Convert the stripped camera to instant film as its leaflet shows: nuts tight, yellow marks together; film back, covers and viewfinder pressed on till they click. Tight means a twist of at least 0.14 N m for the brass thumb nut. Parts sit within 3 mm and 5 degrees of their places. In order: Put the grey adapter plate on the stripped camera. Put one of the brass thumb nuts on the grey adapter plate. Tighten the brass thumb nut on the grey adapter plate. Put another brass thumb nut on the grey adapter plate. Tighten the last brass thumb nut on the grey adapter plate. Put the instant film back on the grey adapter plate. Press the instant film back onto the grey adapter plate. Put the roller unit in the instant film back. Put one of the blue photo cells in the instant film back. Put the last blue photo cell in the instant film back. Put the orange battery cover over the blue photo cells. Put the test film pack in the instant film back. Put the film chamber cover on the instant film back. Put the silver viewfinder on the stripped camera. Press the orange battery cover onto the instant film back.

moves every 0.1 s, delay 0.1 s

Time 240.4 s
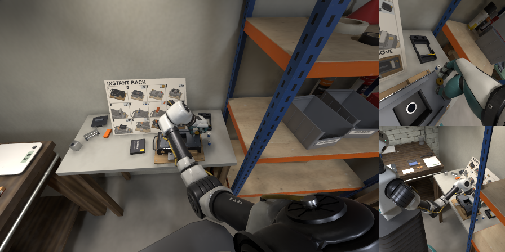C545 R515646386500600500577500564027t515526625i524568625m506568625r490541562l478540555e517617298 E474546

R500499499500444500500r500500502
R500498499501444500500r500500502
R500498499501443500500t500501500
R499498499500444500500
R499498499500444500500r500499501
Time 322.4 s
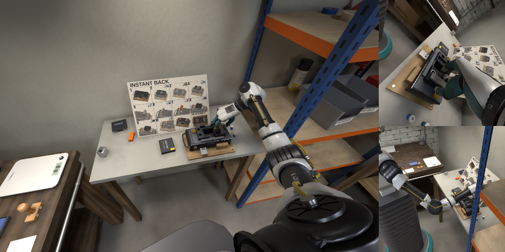C545 R546641392491598516402495479030t515525624i524569625m505569625r490540559l479539554e576599313 E474546

R499487498l500500503
R499481498r500499505
R499480499l500500503
R500484499
R500489499
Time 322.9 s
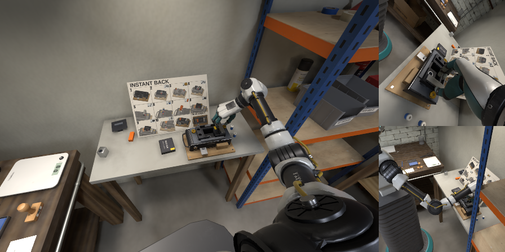C545 R545636392491598516402495479031t515524624i524570626m506570625r490540566l478539558e578598314 E474546

R499493498
hold
hold
hold
R504499500499505499500t500501500i500499500m500499500
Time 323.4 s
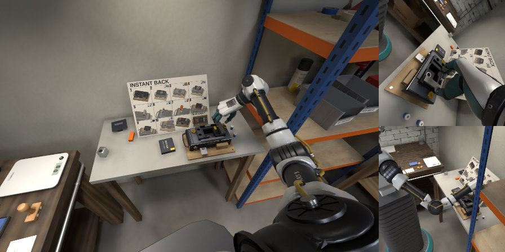C545 R545633391491598516402495479031t515524624i524570626m506570625r490540566l478539559e579597314 E474546

R509499502498511499500
R513499503497515499500
R515501503497517499500
R516503504497518499500
R515504504497518499500
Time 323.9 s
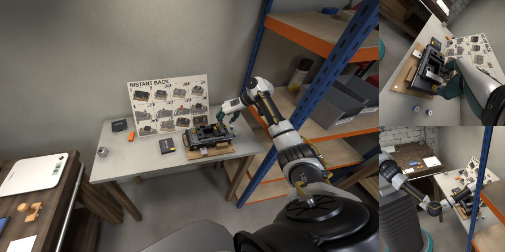C545 R551634393496599513400496502029t515525624i524569625m506569625r490540566l478539559e583596312 E474546

R515506504497518499500
R515508504496519499500
R516510504496519500500
R516511504497518500500
R516514504497518500500
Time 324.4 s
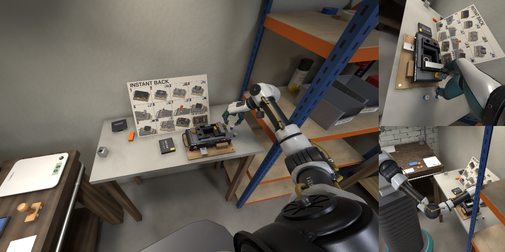C545 R560639396500600506406498535029t515525624i524569625m506569625r490540566l478539559e588596308 E474546

R515516504497518500500
R514516503497516501500
R512514502498514501500
R508510502499510500500
R504506501499506500500
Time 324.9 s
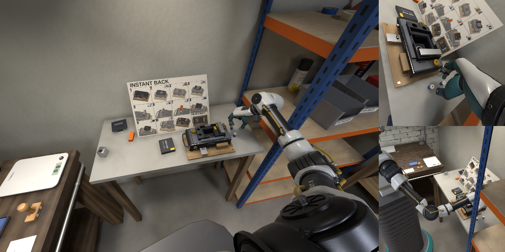C545 R568647398500600501420499560029t515525624i524569625m506569625r490540566l478539559e589597305 E474546

R502502500499503500500
hold
hold
hold
R499510498
R499520499500501500500
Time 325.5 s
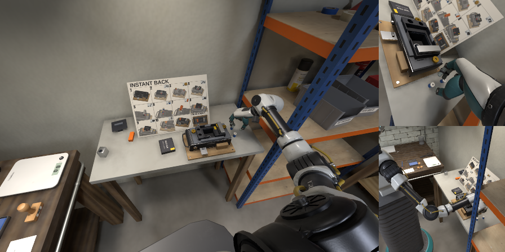C545 R569649398500600500423500563029t515525624i524569625m506569625r490540566l478539559e589598305 E474546

R499525499
R499521499
R499515499
R499508499
R500503499
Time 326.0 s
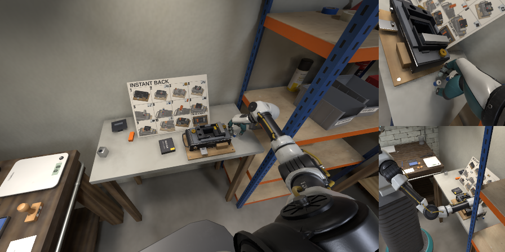C545 R569660398500600499423500564029t515525624i524569625m506569625r490540566l478539559e584601306 E474546

hold
hold
hold
Rt500505500i500495500m500495500
hold
Ri500494500m500495500
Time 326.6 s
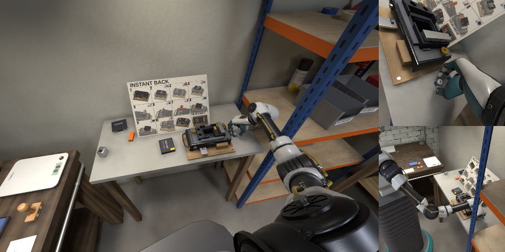C545 R569661398500600500423500564024t515527624i524566626m506566625r490540566l478539559e583602306 E474546

Rt500504500i500494500m500495500
Rt500504500i500494500m500495500
Rt500504500i500494500m500495500
Rt500504500i500494500m500495500
Rt500499500m500495500
